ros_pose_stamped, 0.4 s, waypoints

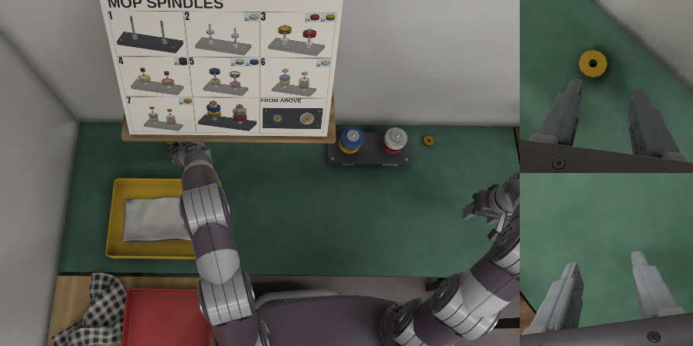R 318 -419 132, -1 0 -100, 26 96 0, 49. L 609 334 34, 53 29 -80, 48 -88 0, 47. Base. Camera 79 144 1287, 32 -2 -95, -8 -100 -1
right_pose: {position: {x: 0.3182, y: -0.4189, z: 0.1318}, orientation: {x: -0.133, y: -0.991, z: -0.001, w: 0.003}}
right_gripper: {position: 0.0493}
left_pose: {position: {x: 0.6086, y: 0.3342, z: 0.0342}, orientation: {x: -0.919, y: -0.234, z: -0.309, w: 0.080}}
left_gripper: {position: 0.0469}
base: {forward: 0.0000, left: 0.0000, turn_left: 0.000}

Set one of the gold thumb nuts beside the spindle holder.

right_pose: {position: {x: 0.3184, y: -0.4189, z: 0.1317}, orientation: {x: -0.133, y: -0.991, z: -0.001, w: 0.004}}
left_pose: {position: {x: 0.6235, y: 0.3616, z: 0.0304}, orientation: {x: -0.916, y: -0.243, z: -0.308, w: 0.082}}
base: {forward: 0.0000, left: -0.0001, turn_left: 0.000}
